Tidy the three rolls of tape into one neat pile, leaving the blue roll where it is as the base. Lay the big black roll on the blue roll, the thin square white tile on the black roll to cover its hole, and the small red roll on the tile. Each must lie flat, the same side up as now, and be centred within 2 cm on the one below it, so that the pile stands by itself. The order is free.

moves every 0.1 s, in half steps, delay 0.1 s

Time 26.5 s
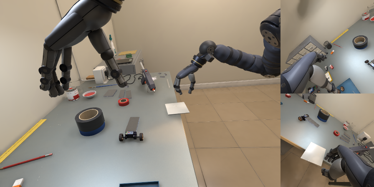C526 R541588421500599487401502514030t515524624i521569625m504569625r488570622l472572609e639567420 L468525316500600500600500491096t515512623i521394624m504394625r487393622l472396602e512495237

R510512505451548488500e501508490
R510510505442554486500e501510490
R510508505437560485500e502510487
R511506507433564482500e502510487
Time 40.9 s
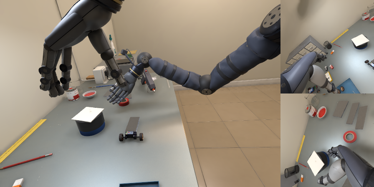C526 R452573405438531428463570561084t515497624i521596626m504596626r487597622l472597606e564577412 L468525316500600500600500491096t515512623i521394624m504394625r487393622l472396602e512495237

R503512520554462507500e488492503
R504514521555460506500e489492502
R503514524555458506500e489490502
R504516526554456504500e489488505
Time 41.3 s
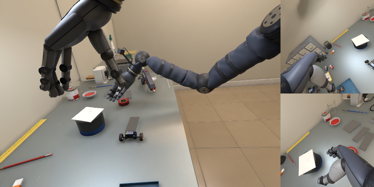C526 R453578411460561431437536569084t515497624i521596626m504596626r487597622l472597606e561574413 L468525316500600500600500491096t515512623i521394624m504394625r487393622l472396602e512495237

R505516527553458503500e489490505
R506516529552458501500e489490502
R507514531551458499500e489490502
R509514530548458499500e490492504
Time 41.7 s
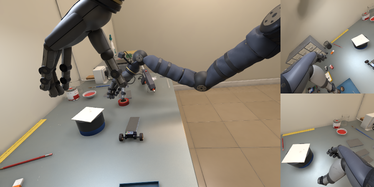C526 R455582418479584450416511554084t515497624i521596626m504596626r487597622l472597606e558572413 L468525316500600500600500491096t515512623i521394624m504394625r487393622l472396602e512495237

R508512533547460500500e490492504
R507510531544460499500e492492502
R507510531540462497500e492490502
R506508529537466496500e492492502
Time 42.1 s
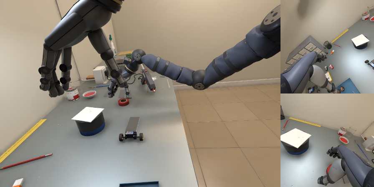C526 R457585426491597476404498528084t515497624i521596626m504596626r487597622l472597606e556570414 L468525316500600500600500491096t515512623i521394624m504394625r487393622l472396602e512495237

R505506527536468497500e494494501
R506506525531472497500e495494503
R505504523526474496500e495492503
R504502521523478495500e494494501
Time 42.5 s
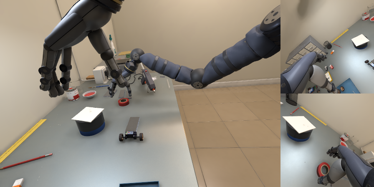C526 R458587432496600496400496508084t515497624i521596626m504596626r487597622l472597606e555569414 L468525316500600500600500491096t515512623i521394624m504394625r487393622l472396602e512495237

R503502517520482497500e496496500
R503502512515486498500e498498501
R502502508511490498500e498498501
R501500506506494499500e498498501
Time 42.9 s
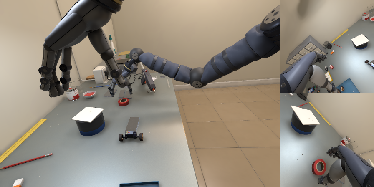C526 R459587436498600509400498494084t515497624i521596626m504596626r487597622l472597606e555568415 L468525316500600500600500491096t515512623i521394624m504394625r487393622l472396602e512495237

hold
hold
R502512499
R502524499
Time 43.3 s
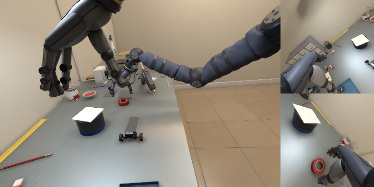C526 R459587436498599510400499492084t515497624i521596626m504596626r487597622l472597606e554568415 L468525316500600500600500491096t515512623i521394624m504394625r487393622l472396602e512495237

R500536500
R500538500
R500536500
R500532500t500503500i500498499m500497499r500497500l500498501
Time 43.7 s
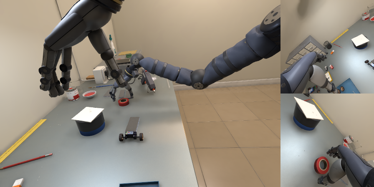C526 R459595436498599510400499492084t515497624i521596626m504596626r487597622l472597606e556570414 L468525316500600500600500491096t515512623i521394624m504394625r487393622l472396602e512495237

R500522500i500497499
R502514499i500501500m500500499l500498501
Ri500499500m500499500
hold
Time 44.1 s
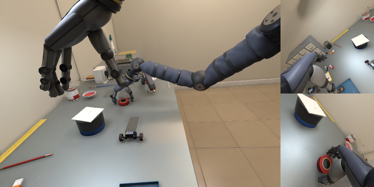C526 R459599436498599510400499493079t515500624i521595625m504594625r488594622l472595607e557571413 L468525316500600500600500491096t515512623i521394624m504394625r487393622l472396602e512495237

R500500500t500505500i500496500m500495501r500496500l500496501
Rt500513500i500489500m500487500r500488500l500489502
Ri500487500m500488500r500488500
Rt500511500i500488500m500489500r500489500l500493501
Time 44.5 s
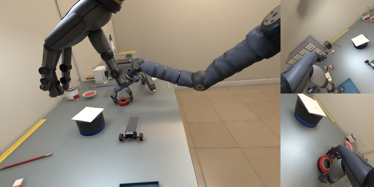C526 R459599436498599510400499493058t515510624i521584625m504583625r488584622l472585609e557571413 L468525316500600500600500491096t515512623i521394624m504394625r487393622l472396602e512495237

Rt500499500i500495500m500495500r500495500l500495500
Rt500503500i500499500m500501500r500496500l500496500
Rt500510500i500498500m500500499
Rt501517499i500495500m500499500
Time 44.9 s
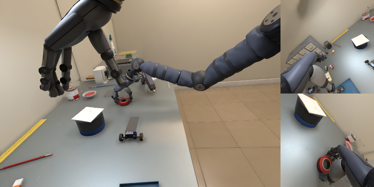C526 R459599436498599510400499493057t515510624i521582625m504581625r488578622l472580609e557571413 L468525316500600500600500491096t515512623i521394624m504394625r487393622l472396602e512495237

Rm500497500
Rt501514498i500491499m500494499r500498500l500498500
Ri500490499m500493499
hold
hold
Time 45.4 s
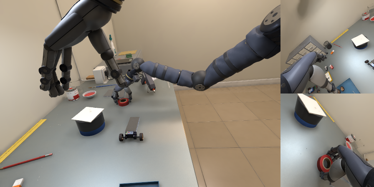C526 R459599436498599510400499493054t515513624i521582625m504581625r488576622l472578609e557571413 L468525316500600500600500491096t515512623i521394624m504394625r487393622l472396602e512495237

R499480498
R497458495
R490438483
R479430466
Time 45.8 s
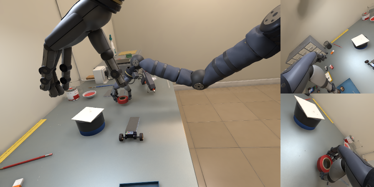C526 R459594435498599510400499492054t516512624i521582625m504581625r488576622l472578609e556570413 L468525316500600500600500491096t515512623i521394624m504394625r487393622l472396602e512495237

R463438443
R451450424
R445464414
R441472412
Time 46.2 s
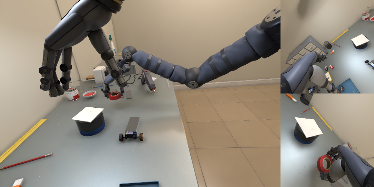C526 R450581422498599510400499493054t516512624i521582625m504581625r488576622l472578609e548566410 L468525316500600500600500491096t515512623i521394624m504394625r487393622l472396602e512495237

R442476409
R443476411
R444478412
R446480416
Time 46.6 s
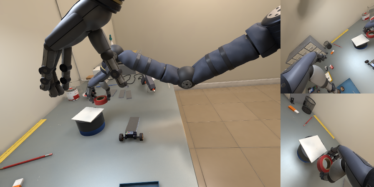C526 R438576402499599510400499493054t516512624i521582625m504581625r488576622l472578609e536560399 L468525316500600500600500491096t515512623i521394624m504394625r487393622l472396602e512495237

R454488429
R468496447
R481504469
R491508485
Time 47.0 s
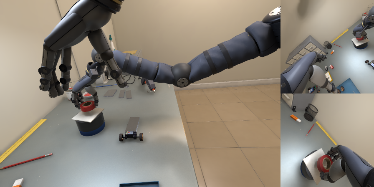C526 R429574388499599510400499493054t516512624i521582625m504581625r488576622l472578609e529553389 L468525316500600500600500491096t515512623i521394624m504394625r487393622l472396602e512495237

hold
hold
hold
R500512500
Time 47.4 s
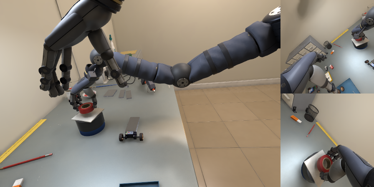C526 R428575387498599510400499493054t516512624i521582625m504581625r488576622l472578609e528553388 L468525316500600500600500491096t515512623i521394624m504394625r487393622l472396602e512495237

R500522500
R500522500
R500516500
hold
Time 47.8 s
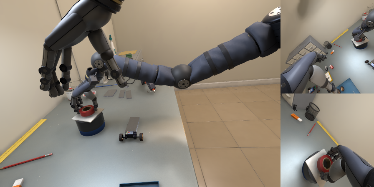C526 R428579387498599510400499493054t516512624i521582625m504581625r488576622l472578609e529554388 L468525316500600500600500491096t515512623i521394624m504394625r487393622l472396602e512495237

hold
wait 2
R500500500t500511499i499493499m501496499
R500502500t500504500i500498500m500499500
Rt500499500i500501500m500501500r500501500l500501500
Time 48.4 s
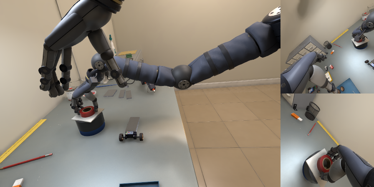C526 R428580387498599510400499493055t515512624i521583625m504581625r488576622l472578609e529555388 L468525316500600500600500491096t515512623i521394624m504394625r487393622l472396602e512495237

Rt500498500i500502500m500502500r500503500l500503500
R500498500t500497500i500503500m500503500r500504500l500504500
R500494500t500496500i500504500m500504500r500505500l500505500
R500480500t500488500i500511500m500511500r500517500l500513498
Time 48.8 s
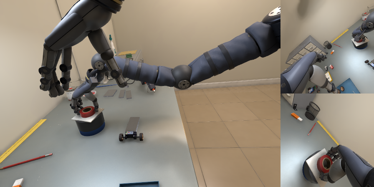C526 R428580387498599510400499493060t515510624i521585625m504584625r488579622l472581609e529555388 L468525316500600500600500491096t515512623i521394624m504394625r487393622l472396602e512495237

R504466500m500511500r500516500l501512498
R521456492
R542452481497500499500e514514522
R563458473495500499500l500503499e524528528
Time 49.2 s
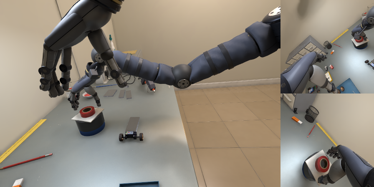C526 R431572386498599510400499492082t515499624i521595625m504595625r488595622l473594607e529554388 L468525316500600500600500491096t515512623i521394624m504394625r487393622l472396602e512495237

R578466466493498497500
R586474461492498498500
R587476458492500498500
R585478462493500497500
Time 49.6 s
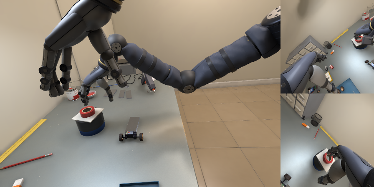C526 R448565378498600505400498492083t515498624i521595625m504595625r488596622l473597606e535562393 L468525316500600500600500491096t515512623i521394624m504394625r487393622l472396602e512495237

R580480465492500495500
R565486472
R546490479496500498500
R529492487
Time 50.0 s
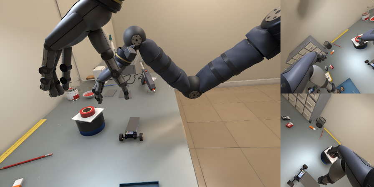C526 R464561372499600501400499492083t515498624i521595625m504595625r488596622l473597606e540569393 L469525316500600500600500491096t515512623i521394624m504394625r487393622l472396602e512495237

R518496491498500497500
hold
hold
R500498500
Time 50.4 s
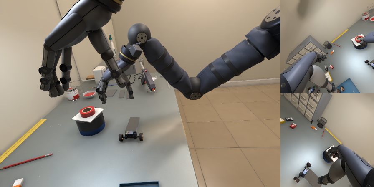C526 R467560370500600500400500492083t515498624i521595625m504595625r488596622l473597606e541570392 L468525316500600500600500491096t515512623i521394624m504394625r487393622l472396602e512495237

hold
hold
hold
hold
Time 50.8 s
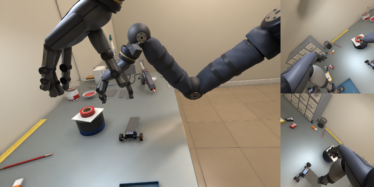C526 R467560370500600500400500492083t515498624i521595625m504595625r488596622l473597606e541570392 L468525316500600500600500491096t515512623i521394624m504394625r487393622l472396602e512495237

hold
hold
hold
hold
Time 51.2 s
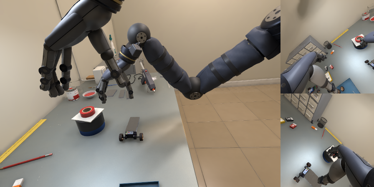C526 R467560370500600500400500492083t515498624i521595625m504595625r488596622l473597606e541570392 L468525316500600500600500491096t515512623i521394624m504394625r487393622l472396602e512495237

hold
